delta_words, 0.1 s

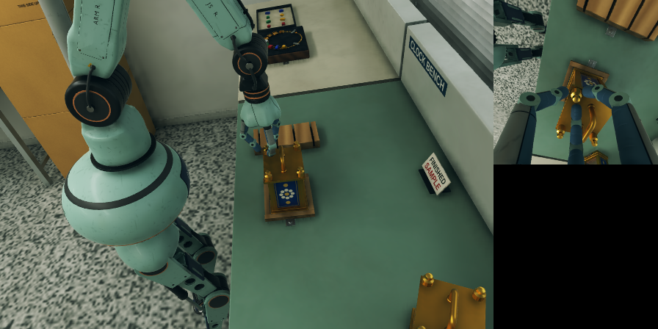R -53 604 730, 0 100 0, 98 0 -18, 26, tips 0 -21 147, 19 10 147, -18 11 146. Base. Camera 755, -11 66 74, 99 17 0

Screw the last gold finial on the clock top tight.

R down 5 open 1t500500500i500501500m499499500 B500500500
